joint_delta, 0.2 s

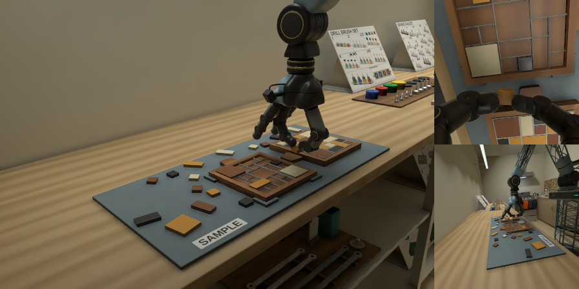R joints -1 36 -7 115 8 30 15, 650 -46 62, 0 0 -100, 89 -45 0, 14, tips 0 -21 158, 30 115 165, 0 16 160, -30 115 164. Torso joints 556. Camera 378 738 376, 50 -79 -35, -85 -52 -3

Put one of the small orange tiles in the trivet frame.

R493518519481485496471496t500501499i500500500m500499499r500500500
